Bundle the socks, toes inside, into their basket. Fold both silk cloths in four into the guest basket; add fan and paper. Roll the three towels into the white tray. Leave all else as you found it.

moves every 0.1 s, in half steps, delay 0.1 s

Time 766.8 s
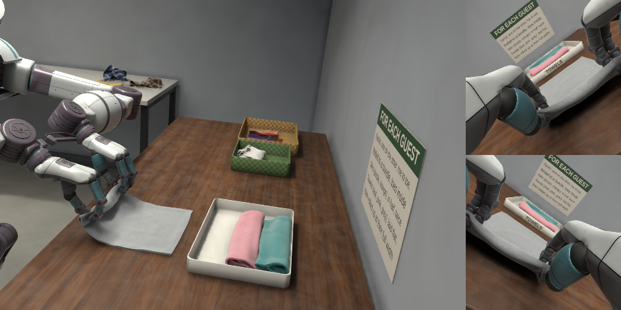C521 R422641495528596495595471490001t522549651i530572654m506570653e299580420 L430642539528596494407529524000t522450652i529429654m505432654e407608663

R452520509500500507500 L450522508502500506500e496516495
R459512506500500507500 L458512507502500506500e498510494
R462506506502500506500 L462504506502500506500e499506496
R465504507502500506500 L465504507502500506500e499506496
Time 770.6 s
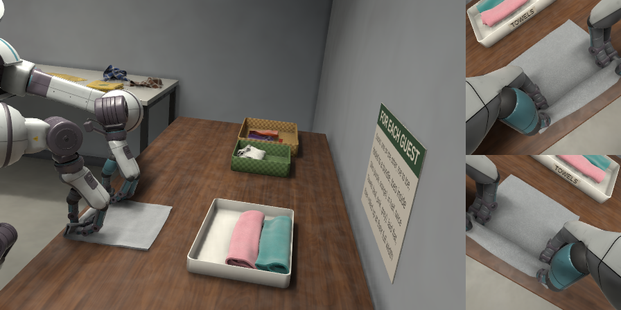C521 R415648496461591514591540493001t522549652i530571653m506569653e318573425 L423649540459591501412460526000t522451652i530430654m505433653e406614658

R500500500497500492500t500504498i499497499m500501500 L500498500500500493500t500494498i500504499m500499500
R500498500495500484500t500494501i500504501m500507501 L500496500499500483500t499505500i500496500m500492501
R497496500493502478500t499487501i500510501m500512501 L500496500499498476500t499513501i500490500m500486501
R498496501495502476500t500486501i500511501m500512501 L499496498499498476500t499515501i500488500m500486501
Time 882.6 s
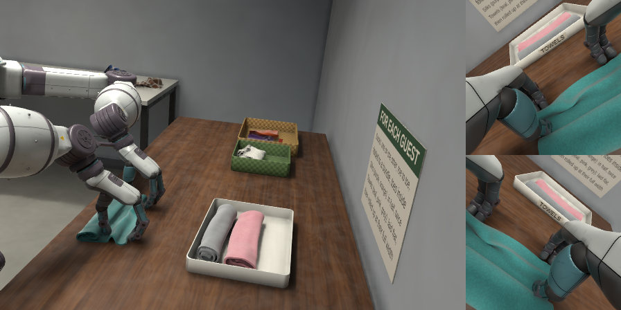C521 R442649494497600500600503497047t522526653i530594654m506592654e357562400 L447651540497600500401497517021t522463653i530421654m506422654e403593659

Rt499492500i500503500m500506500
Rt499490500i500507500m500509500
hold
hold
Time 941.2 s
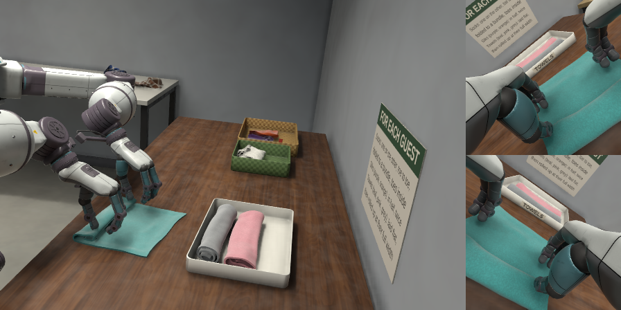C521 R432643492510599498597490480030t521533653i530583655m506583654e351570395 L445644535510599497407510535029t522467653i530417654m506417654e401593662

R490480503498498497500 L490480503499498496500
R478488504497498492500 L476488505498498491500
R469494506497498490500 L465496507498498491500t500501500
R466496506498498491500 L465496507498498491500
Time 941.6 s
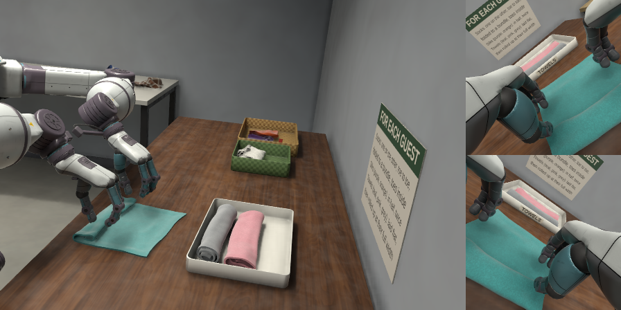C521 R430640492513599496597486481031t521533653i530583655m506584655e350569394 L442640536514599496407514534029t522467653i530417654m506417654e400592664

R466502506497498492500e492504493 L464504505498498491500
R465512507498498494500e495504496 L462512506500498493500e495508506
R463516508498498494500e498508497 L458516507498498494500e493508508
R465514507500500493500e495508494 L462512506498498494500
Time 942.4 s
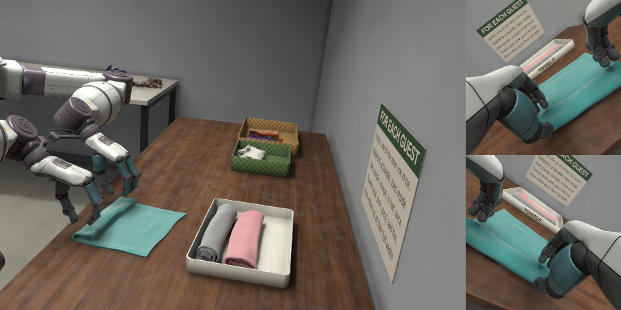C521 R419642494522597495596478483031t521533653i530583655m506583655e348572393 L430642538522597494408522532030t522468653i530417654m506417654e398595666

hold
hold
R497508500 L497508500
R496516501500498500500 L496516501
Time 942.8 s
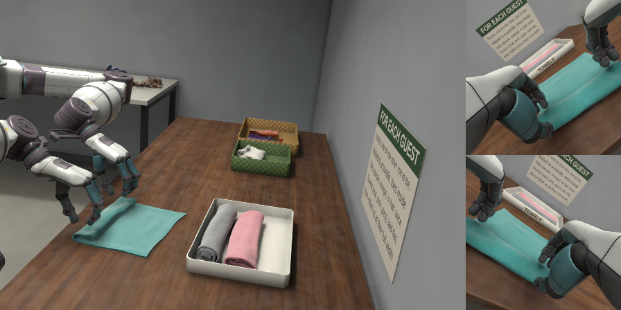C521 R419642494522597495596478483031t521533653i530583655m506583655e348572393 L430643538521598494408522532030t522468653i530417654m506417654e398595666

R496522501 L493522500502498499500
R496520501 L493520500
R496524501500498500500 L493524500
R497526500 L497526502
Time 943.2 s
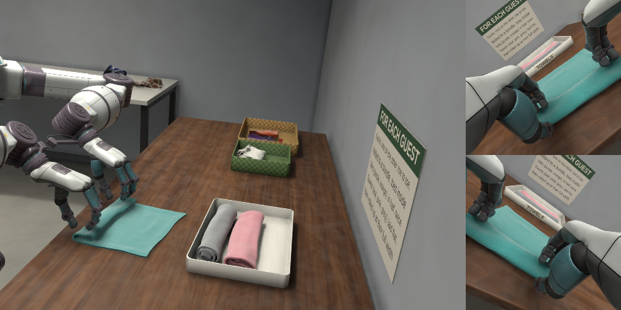C521 R418646494522598495596478484031t521533653i530583655m506583655e348574393 L429646538522597495408522531030t522468653i530417654m506417654e398597665

R500518500 L498518501
Re504498505 L500508500
hold
hold
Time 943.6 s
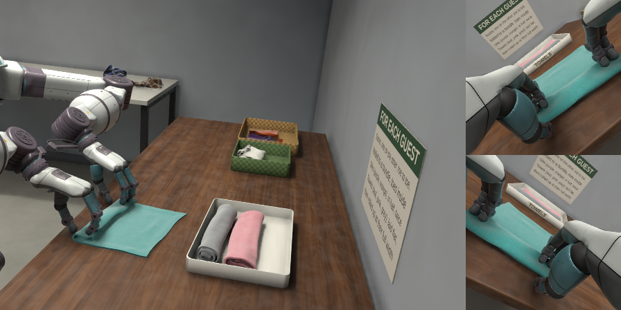C521 R418649494522597495596478484031t521533653i530583655m506583655e348576393 L429650538522597495408522531030t522468653i530417654m506417654e398600665

Rt500501500i500498500m500498500 Lt500498500i500501500m500501500
Rt500505500i500495500m500495500 Lt500495500i500504500m500504500
Ri500495500m500494500
Ri500495500m500494500 Lt500496500i500504500m500504500
Rt500503500i500494500m500494500 Lt500496500i500504500m500504500
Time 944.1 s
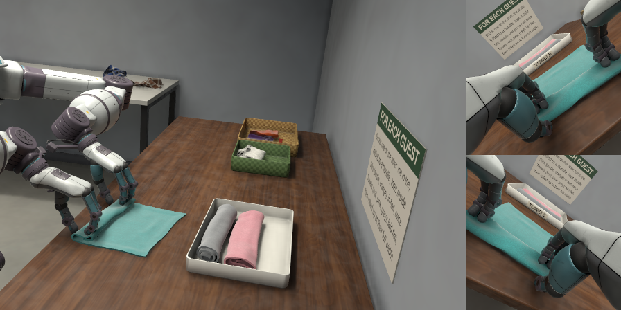C521 R418649494522597495596478484024t521536653i530580655m506580655e348576393 L429650538522597495408522531024t522464653i530420654m506420654e398599665

Rt500503500i500494500m500494500 Li500504500m500504500
Rt500504501i500494500m500494500 Lt499496500i500504500m500504500
Rt500504500i500494499m500494499 Lt499496500i500504500m500504500
Rt500504500i500494500m500494500 Lt500496500i500504500m500504500
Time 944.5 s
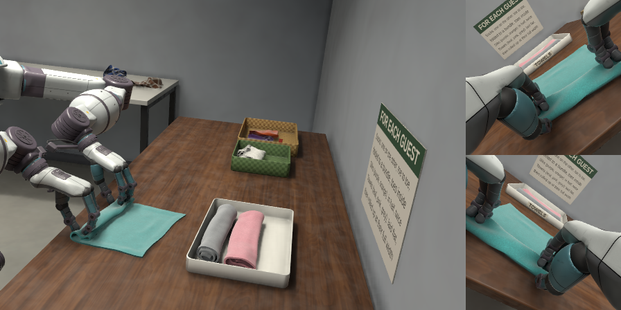C521 R418649494522597495596478484012t521540654i530573655m506572655e348576393 L429650538522597495408522531014t522459653i530425654m506425654e398599665

Rt500506500i500494500m500494500 Lt500496500i500505500m500504500
Rt500505500i500495500m500495500 Lt500496500i500505500m500504500
Rt500505500i500493500m500494500 Lt500496500i500505500m500504500
Rt500506499i500493499m500494499 Lt500496500i500505500m500504500
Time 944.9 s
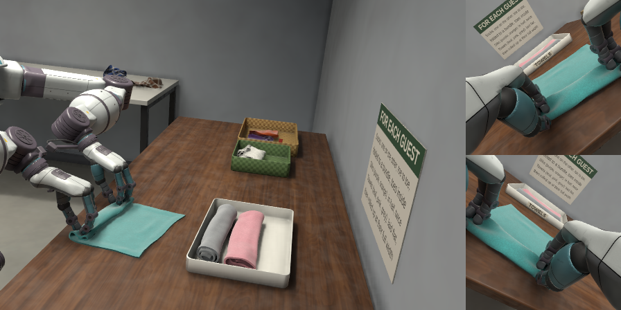C521 R418649494522597495596478484002t521545654i530568655m505566655e348576393 L429650538522597495408522531004t521455653i530430655m506430654e398599665

Rt500507499 Lt500496500i500505500m500505500
Rt500506498m501497498 Lt500495500i500506500m500505500
Rt501512497i499492497m501495498 Lt500494500i500507499m500505500
Rt501517495i499488496m501494497 Lt500493499m500505500
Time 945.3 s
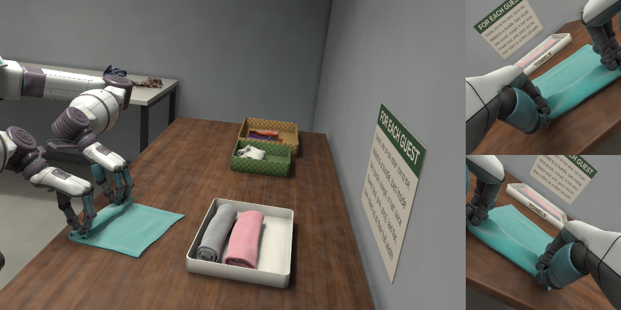C521 R418649494522597495596478484000t521544654i530566656m506564655e348576393 L429650538522597495408522531000t522452654i530434656m506435655e398599665

Rt501518494i499487495m500493497 Lt500496499m500501500
Lt501490497i500508497m500502499
Lt501485495i499511496m501504497
Rm501494497 Lt501482494i499513495m501505497
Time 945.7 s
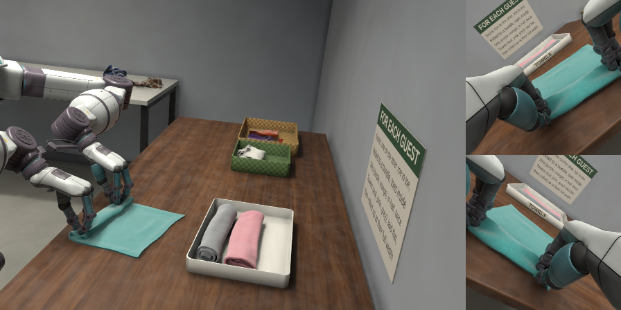C521 R418649494522597495596478484000t521545654i530565656m505562655e348576393 L429649538522597495408522531000t521452654i530436655m506437655e398599665

hold
hold
hold
hold
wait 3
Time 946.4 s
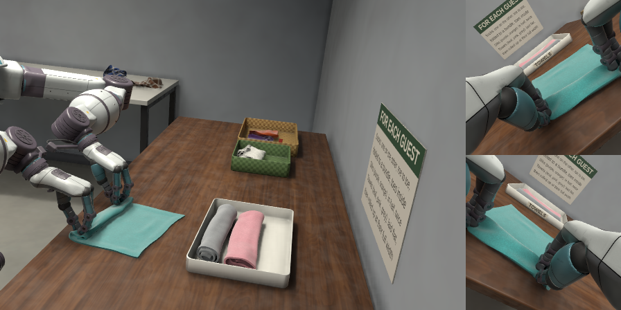C521 R418649494522597495596478484000t521545654i530565656m505562655e348576393 L429650538522597495408522531000t521450654i530438655m506437655e398599665

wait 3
R503496498500500507500 L504494499500500507500
R506490498504502515500 L509488498502500516500
R508486497505502519500 L510484497505500519500
R508486497506502521500 L509484498505500519500
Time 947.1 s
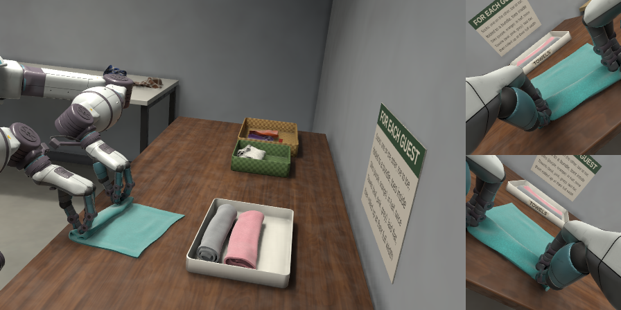C521 R418647494514599497598486483000t521545654i530565655m506562655e348573393 L429648538514599497406514531000t521450654i530438655m506437655e399597665

R509484496506500521500 L510484497506502521500e511474489
R514484495505502524500e500474503 L515484496505502524500e513472487
R515482496505502524500e505472506 L518482494505502524500e515470483
R515484496505502524500e505476506 L516484495505502524500e512480483
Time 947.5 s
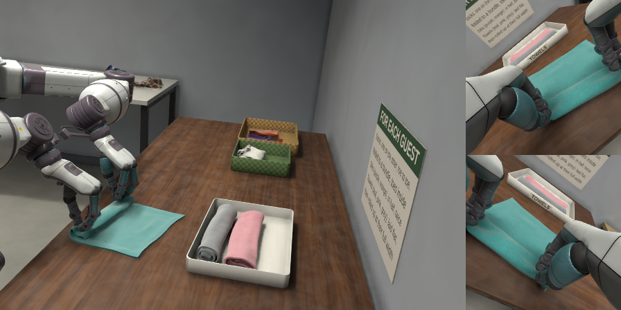C521 R420644494498600501598502482000t522545654i530565655m506562655e348569393 L431645538498600501406498533000t521450654i530438655m506437654e401592662

R509490498 L510488497504502515500e507490490
R504496499502500506500 Le504492495
hold
R499498498
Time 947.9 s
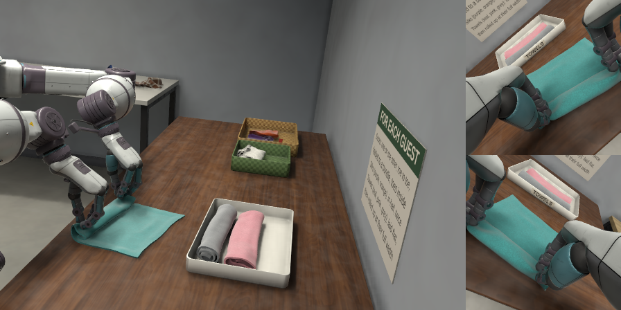C521 R421643493491600502598509482000t522545654i530564655m506562655e349568394 L432643537492600503406491533000t521450654i530438655m506437654e402590661

hold
R500500500
hold
R504498499504500505500 L506498498499500506500
R510494497507502512500 L514494495501502514500
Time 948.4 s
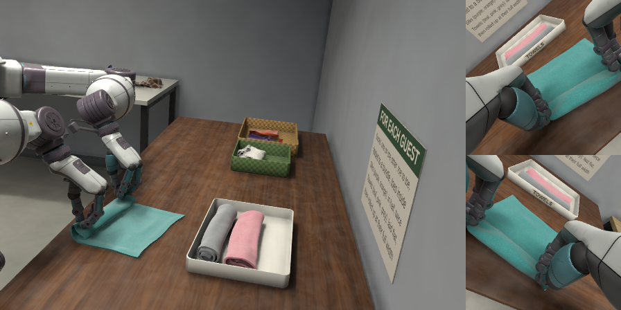C521 R421643493491600502598509482000t522545654i530564655m506562655e349567394 L432643537492600502406491533000t521450654i530438655m506437654e402590661

R517492492509502516500 L520492493500504520500
R518492494511502517500 L522492493500504520500
R517492492509502518500 L522492496500502520500
R516492495509502518500 L521490494500502520500
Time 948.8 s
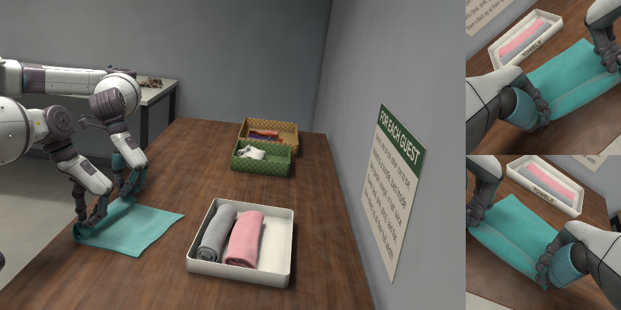C521 R423641493480598509596521482000t521545654i530564655m506562655e349567394 L436642536479598503409479535000t521450654i530438655m506437654e404589658

R520496493510502520500e508494504 L522494493501504522500
R524502492511502521500 L528502491502506526500
R526506491513502523500 L531506491503506528500
R526508491514502525500 L533510490503504528500
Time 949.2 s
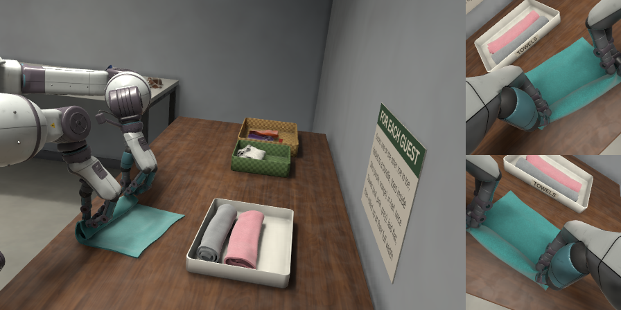C521 R427641491467593517592536483000t521544654i530564655m506562655e351567395 L440641535463593505415463538000t521450654i530438655m506437654e407589652

R523510490511502521500 L528510491503504523500
R518514491509502518500 L525514493502504519500
R518516494508502517500 L524516495502504516500
R518516494508502514500 L522518493502504516500e513504467
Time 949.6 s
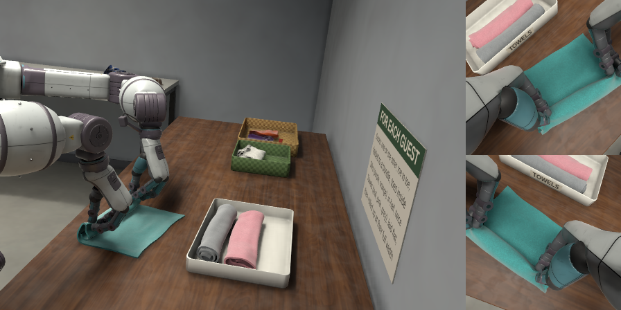C521 R430643490453585524585551485000t521544654i530564655m506561654e354570397 L445643533448585509423450539000t521450654i530438655m506437654e410592645

R518518494506500511500 L520516493503504513500
R515514493502500506500 L518512494
R512510496 L514510495501502502500
R512508496501502502500 L515510496501502502500
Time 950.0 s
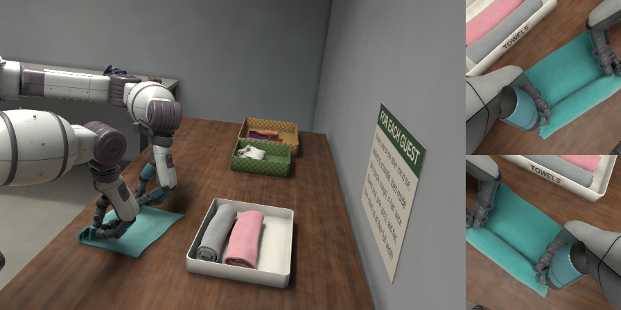C521 R433645489448581527581557487000t521544654i530564655m506561654e356572399 L448646532442581511428443540000t521450654i530438655m506437654e412592641

R509508498 L510508497
hold
hold
hold
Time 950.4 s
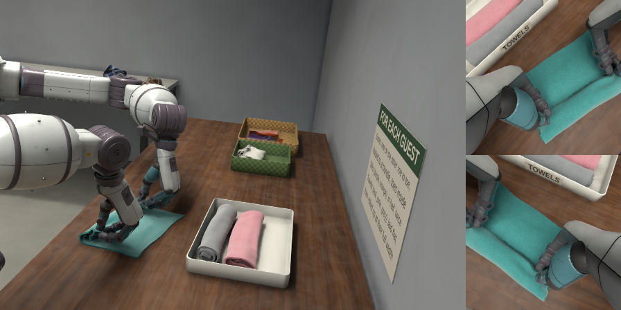C521 R435647488447580528581558486000t521544654i530564655m506561654e357573399 L450647531442580512429442540000t521450654i530438655m506437654e412593639

hold
hold
hold
R502498499497502492500t501516495i499491496m500498498 L502498499498498491500t502488496i499507498m500502499
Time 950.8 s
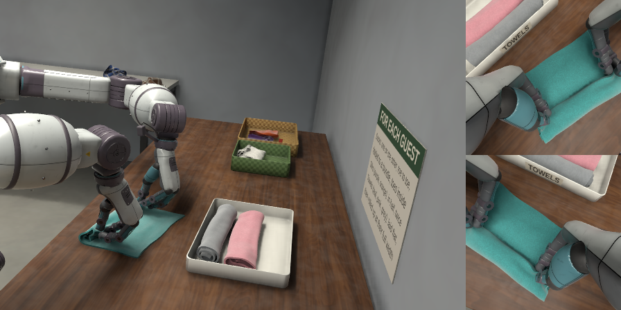C521 R435647488447580528581557486000t521544654i530564655m506561654e357573399 L450647531442580512429442540000t521450654i530438655m506437654e412593639

R502496499492502483500t500504498i500503500m500508500e492484496 L502496499497498482500t501500498i500496500m500493500
R502494499490502480500t500492499i500515500m500512499 L502496499496498478500t501514500i500485502m500487500
R501494502490502480500t500487499i500518499m501517500 L500496500494498479500t501518500i500481501m500481501
R503498500491502482500t500485500i500517499m500515500 L503498500494498479500t501517501i500483501m500485501
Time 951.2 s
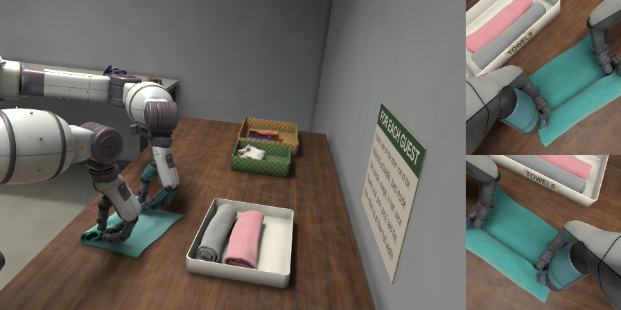C521 R436646488458588523587546482014t521540653i530575655m506573653e355570398 L451647531453588509421454541013t521459653i530426656m506425654e411592643

R504498499491500482500t500492500m500512501 L504498499497498480500t500509500i500489499m500490500
R505498496489500483500i500503500 L505498496497498480500i500495499
R504498499489502483500 L505496496497498480500
R504498499491502482500 L504496499495498481500e494494515
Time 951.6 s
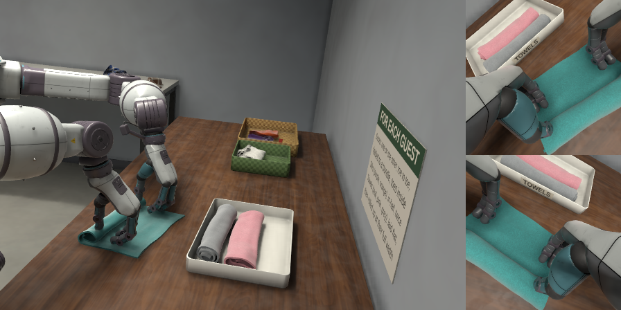C521 R437646487468593518591535479032t521532653i530585654m506584654e354570397 L453646530464593506416465541032t521468653i530416655m506416654e410592646

R503498500491502482500 L504498499495500481500
R504496499489500483500 L504498499497500480500
R506496501488500481500e502490503 L503498498499500478500
R506498501488500481500 L503498498499498478500e494498515
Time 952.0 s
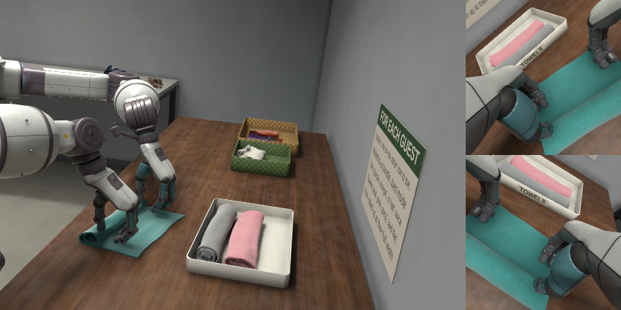C521 R439645487480597512594522476033t521532653i530584654m506584654e353569397 L454646530478597504412478541032t521468653i530416655m506415654e408591649

R504498499488500481500 L503498498497500480500
R504496499488500481500 L505494496496500478500
R504500499489502483500 L503502498497500480500
R503500500493500488500 L504500499499500486500
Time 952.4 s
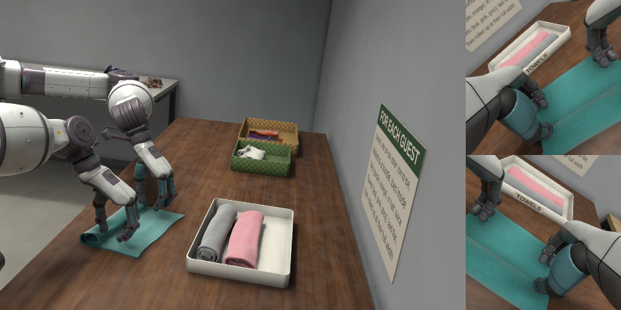C521 R440645487493600503596507474032t521532653i530584654m506584654e354567397 L455646529492600502409492541032t521468653i530416655m506415654e407591652

R503500500496500495500
hold
hold
hold
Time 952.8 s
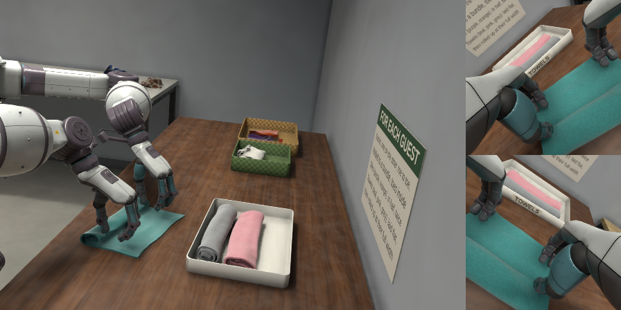C521 R441645487497600501596503474032t521532653i530584654m506584654e354567398 L456645529497600501409496541032t521468653i530416655m506415654e407592652

hold
R499480498499500496500 L500480500498500497500
R497462500497500492500 L498464501497500492500
R485464504495500486500 L486464505496500485500
R473480511493500480500 L470482510494500479500e485498527
R465494514492500476500 L464494512492500476500e480506536
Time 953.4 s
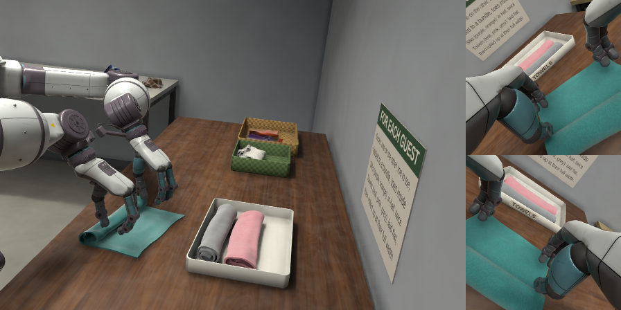C521 R440640487502600499596498474032t521532653i530584654m506584654e353566397 L456640530502600500409502541032t521468653i530416655m506415654e406591654

R464496515492500476500 L463496514490500477500
R461502515491500479500e500506500 L461500512491500479500
R458508514493500480500 L460508513493500480500
R457510516493500480500 L458512514494500479500
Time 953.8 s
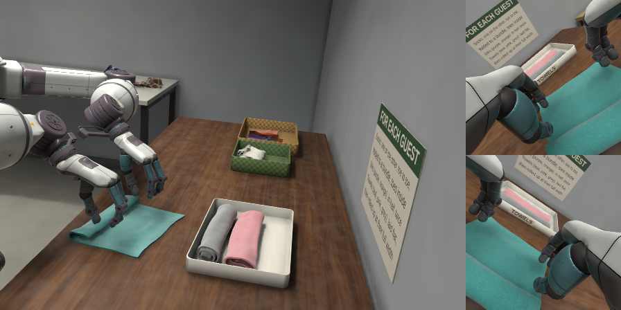C521 R433639489518598494595481474032t521532653i530584654m506584654e351567396 L449639532518598493410519540032t521468653i530416655m506415654e401593662

R461510515493500480500e510514503 L461512515495500481500
R474508509 L474506509496500488500
L490504503
R500502500500500500500
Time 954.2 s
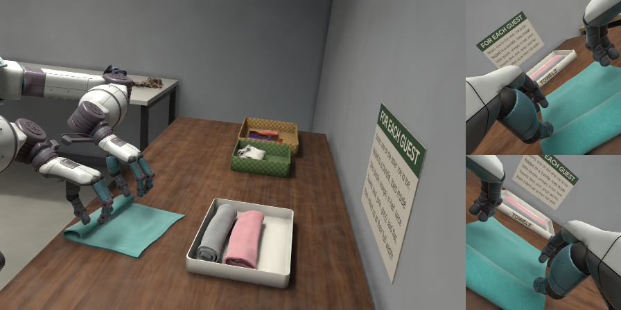C521 R426640492531595489591468475032t521532653i530584654m506584654e353570396 L441640535531595489414532539032t521468653i530416655m506415654e397598667

L502502499
hold
hold
hold
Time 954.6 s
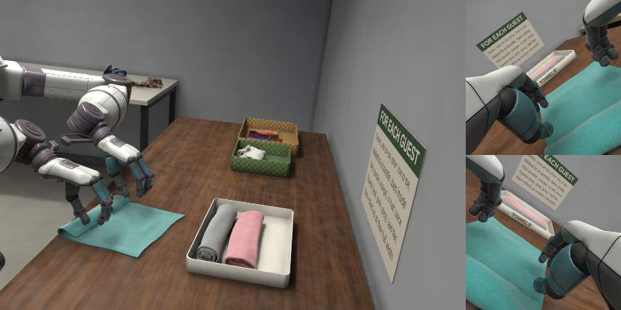C521 R426640492531595489591468475032t521532653i530584654m506584654e353570396 L442641534530595489414532539032t521468653i530416655m506415654e397598667

hold
hold
hold
R485496507502500509500t500501500m500499500 L482496506502500506500t500499500i500501500m500501500
R469492512504498515500i500499500 L467492513505498514500e501478504
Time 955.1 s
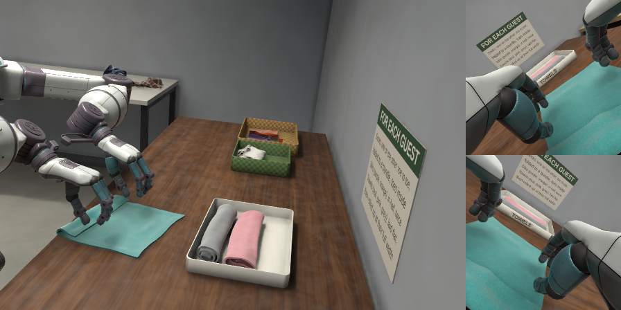C521 R425640492529595490592470475032t521532653i530584654m506584654e353570396 L441641535529595490413531539032t521468653i530416655m506415654e397598667

R459490516506498518500 L458490514506498518500e501474504
R458492514506498518500 L457492516507498520500e501476504
R458502514506500518500 L457500516506500518500e498484504
R458510514505500516500 L457510516507500515500e498492507
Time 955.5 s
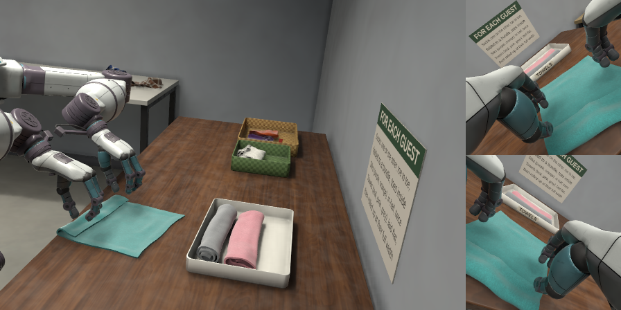C521 R418639495519598494595480476031t521532653i530583654m506584654e351568396 L432639538519598494410520539030t522467653i530417655m506416654e397594668

R457514516505498514500 L454516515505500514500e496496505
R460512513504498512500 L457514516504498512500
R473508508 L472506509502498509500
L490502503
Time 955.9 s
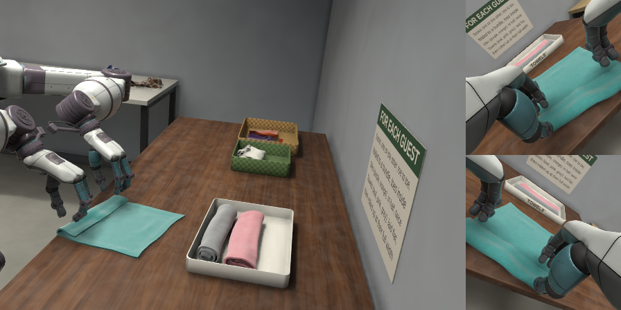C521 R409641498510599497597490476031t521532653i530583654m506583654e351568395 L423642541510599496409511539030t522467653i530417655m506416654e396593670

L500502500501500502500
hold
R500500500
hold
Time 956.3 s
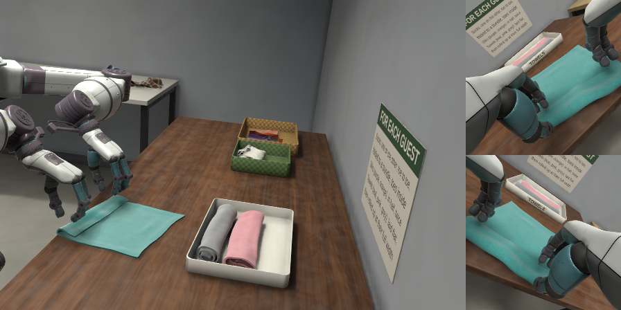C521 R408642498509600497597490476031t521532653i530583654m506583654e351568395 L423642541509600497408510539030t522467653i530417655m506416654e396593670

R497504500t500499500i500501500m500501500 L500502500
R496512501501502502500 L500510500501502502500
R494518502501504502500e508502504 L497518500501504502500
R494518502 L497520500
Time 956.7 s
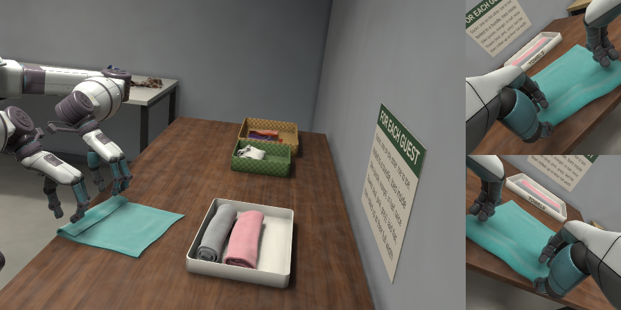C521 R408644498509600498596491475032t521532653i530584654m506584654e352569396 L422644541509600497409509540030t522467653i530417655m506416654e396594670

R494518502498502501500 L498520501500502500500
R496516501 L500516500
R497520500 L500520500e495502504
R500520500 L500520500e496504501
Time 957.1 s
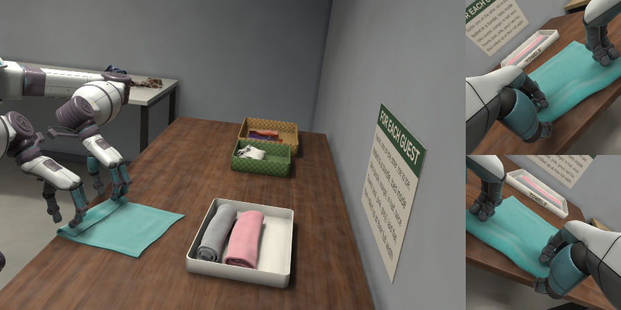C521 R407647498508600497596491474032t521532653i530584654m506584654e353570397 L422648541508600497409509541030t522467653i530417655m506416654e396596670

R500516500 L500516500
hold
R500502500
hold
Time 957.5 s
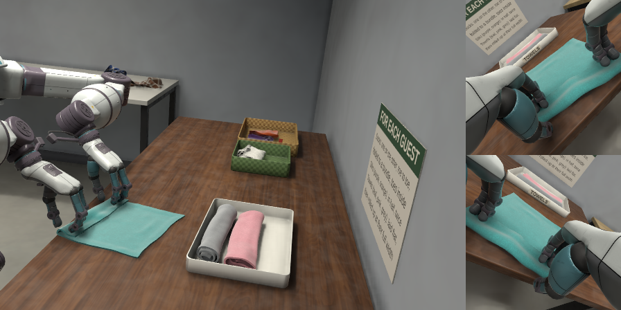C521 R407650498508600497596491474032t521532653i530584654m506584654e354571397 L422650541509600497409509541030t522467653i530417655m506416654e395597670

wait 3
Rt500503500i500498500m500497500 Lt500497500i500504500m500502500
Rt500505500i500496500m500495500 Lt500495500i500506500m500505500
R502500499 L502500499i500506500
Rt500504500i500496500m500495500 Lt500495500i500507499m500505500
